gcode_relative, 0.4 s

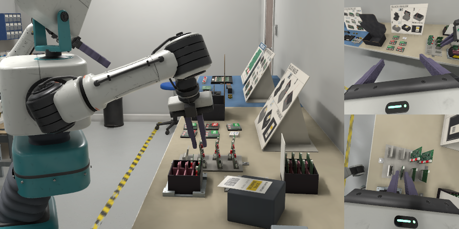R 487 13 85, 27 21 -94, 89 -42 16, 20. L 264 387 316, 79 -5 -61, -6 -100 0, 128. Base. Camera 16 -1184 474, 30 93 -22, 95 -31 -2

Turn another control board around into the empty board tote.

T1 G91 G1 X-0.3 Y0.3 Z0.0 A0.0 B0.0 C0.0 S0.0
